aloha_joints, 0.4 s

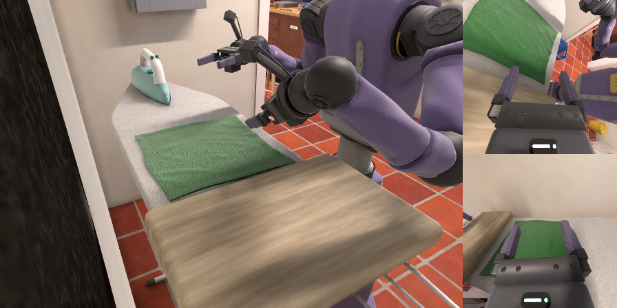R joints -27 26 38 144 -110 38 -14, 321 -244 1063, 96 28 -7, 27 -96 -10, 68. L joints 46 35 -22 104 -79 89 -15, 353 58 1054, -6 -85 -53, -89 -20 42, 68. Torso joints 383. Camera 649 479 1273, -40 -75 -52, -88 47 0
[0.808, 0.610, -0.379, 1.813, -1.372, 1.560, -0.268, 1.00, -0.465, 0.459, 0.669, 2.517, -1.925, 0.667, -0.240, 1.00, 0.383]

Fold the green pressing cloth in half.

[1.208, 0.512, -0.897, 1.823, -1.746, 1.546, 0.513, 1.00, -0.468, 0.459, 0.669, 2.516, -1.920, 0.664, -0.245, 1.00, 0.383]
